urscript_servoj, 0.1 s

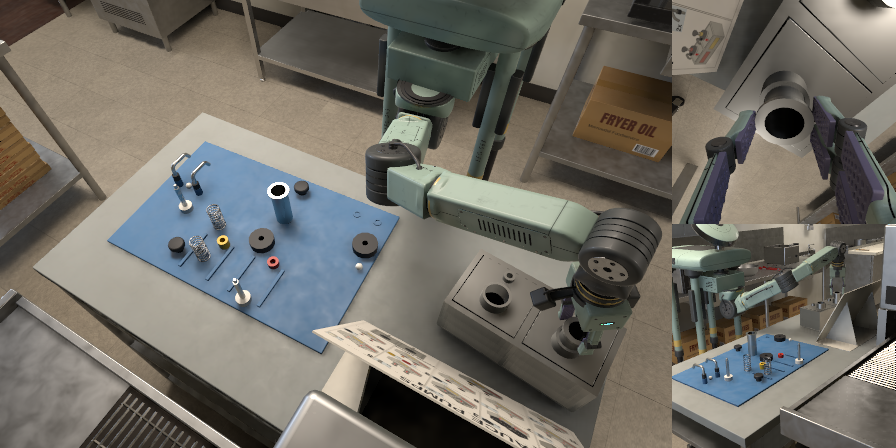R joints -6 116 -79 68 -62 100 142, 608 438 1081, -9 17 -98, -87 -50 0, 48. Torso joints 616. Base. Camera 1031 275 1774, -49 -33 -81, -50 86 -5
servoj([-0.1070, 2.0161, -1.3788, 1.1946, -1.0839, 1.7387, 2.4865])
rq_move(153)
set_torso([0.616])
set_base([0.000, 0.000, 0.0000])

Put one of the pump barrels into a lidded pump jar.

servoj([-0.0896, 1.9779, -1.3708, 1.2452, -1.1141, 1.7161, 2.5059])
rq_move(114)
set_base([0.000, 0.000, -0.0002])
